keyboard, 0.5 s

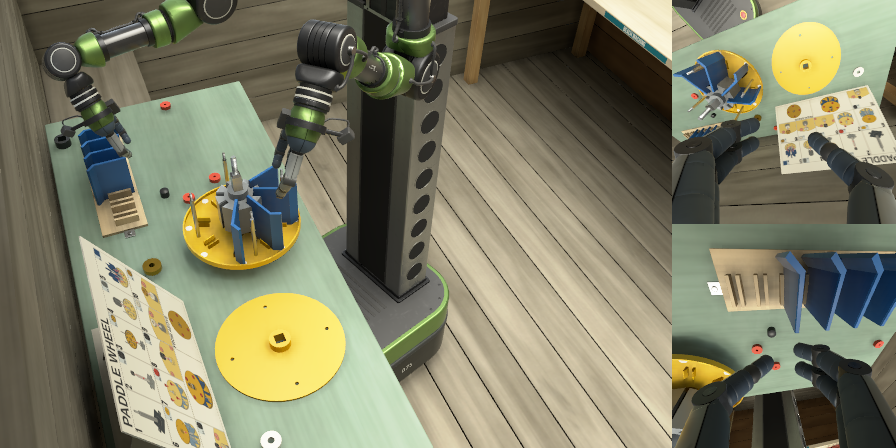R -485 1061 1292, 23 94 25, -45 -13 88, 22, tips 0 -20 145, 12 19 147, -12 19 147. L -95 838 941, -35 94 0, 0 0 -100, 52, tips 0 35 145, 12 -34 146, -12 -34 147. Base. Camera 1230, 0 71 70, 100 1 0

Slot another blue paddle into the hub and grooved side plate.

R> a22 f15 w7 i1 e2 l2 L> w1
